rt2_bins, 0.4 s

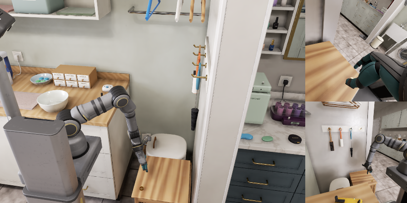R 215 -334 720, 12 -24 -96, -96 -27 -6, 22, tips 13 15 105, 13 63 105, 5 37 63. Camera -797 -532 1812, 84 13 -53, 16 -99 0

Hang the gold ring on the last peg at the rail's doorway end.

0 95 148 80 147 142 110 188 128 128 128 128 128 128 128 128 128
